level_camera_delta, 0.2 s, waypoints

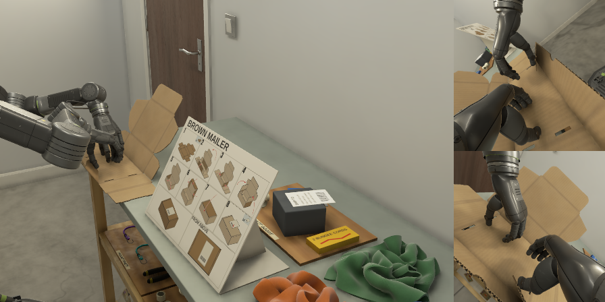R -402 703 1573, 7 100 6, 76 -10 64, 48, tips 16 16 125, 21 79 126, 4 79 125, -12 80 121, -27 82 110. L -426 734 1694, 1 100 1, -52 0 85, 50, tips 15 -15 124, 21 -80 125, 4 -79 125, -13 -80 122, -28 -82 109. Base. Camera 1571, 0 39 92, 100 1 0

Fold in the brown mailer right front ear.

R532494483498500502501t500499499i500501500m500501500r500500500l500500500 L497512500498500500498t503499500i500501500m500500500r500500500 B500500500
